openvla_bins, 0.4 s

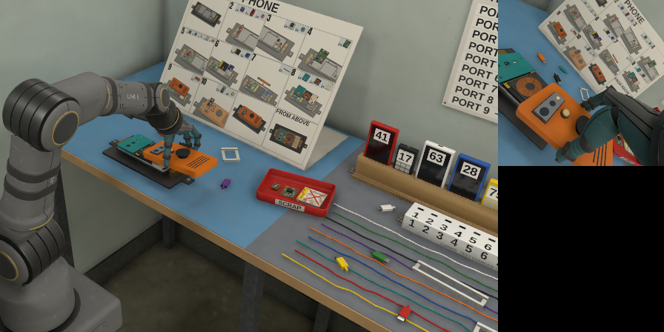R -161 -27 1297, -8 83 56, 58 -41 70, 76, tips 13 -5 104, 18 84 106, 3 83 105. Base. Camera 804, 7 -82 -56

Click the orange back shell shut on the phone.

85 102 163 128 129 127 192 128 128 128 128 128 128 128 128 128 128 128 128
